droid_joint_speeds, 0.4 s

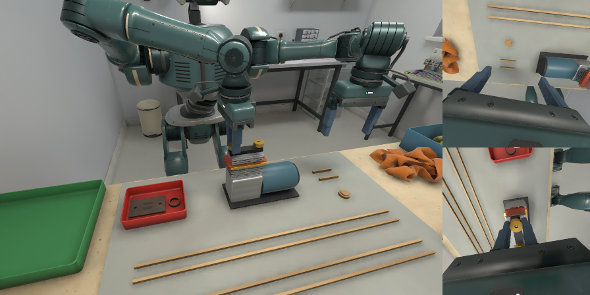R joints 118 7 -112 84 -59 75 154, 452 24 991, 0 2 -100, -100 -8 0, 24. L joints 103 57 -90 93 98 -101 -151, 479 317 1013, 0 0 -100, -14 -99 0, 100. Torso joints 347. Base. Camera 869 -106 1279, -81 19 -56, 23 97 0

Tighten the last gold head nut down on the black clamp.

[-0.20, 0.07, 0.27, 0.01, -0.26, 0.19, -1.94, 0.65, 0.00, 0.00, 0.00, 0.00, 0.00, 0.00, 0.00, 0.09, 0.000, 0.000, 0.000, 0.000]
